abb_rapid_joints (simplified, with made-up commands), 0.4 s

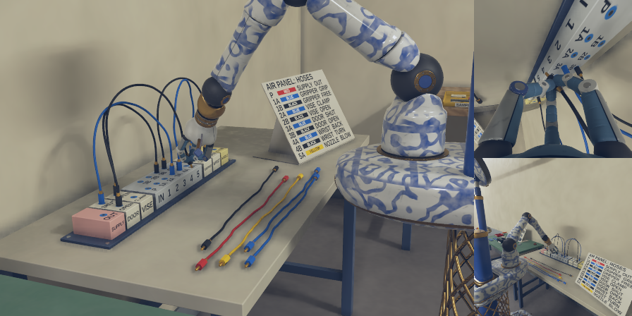R joints -18 46 -21 103 -59 12 76, 641 -82 120, 46 -38 -80, 84 -12 54, 2, tips 0 -4 141, 11 2 144, -11 3 144. Torso joints 595. Base. Camera 110 1279 530, 27 -92 -27, -96 -27 -3
MoveAbsJ [-18.0,45.9,-21.5,103.3,-58.8,11.9,75.7], v10, fine, tool0;
g_MoveTo 2.0;
Set_thumb [0.0,-4.2,141.4];
Set_index [10.9,2.4,144.1];
Set_middle [-11.5,2.6,144.2];
Set_torso [595.1];
Set_base [0.0,0.0,0.0];

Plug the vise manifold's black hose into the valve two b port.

MoveAbsJ [-38.8,58.0,-45.8,103.7,-50.9,-6.6,97.4], v300, fine, tool0;
g_MoveTo 8.5;
Set_thumb [0.0,6.4,134.3];
Set_index [-13.1,-7.4,126.8];
Set_middle [12.5,-7.4,126.8];
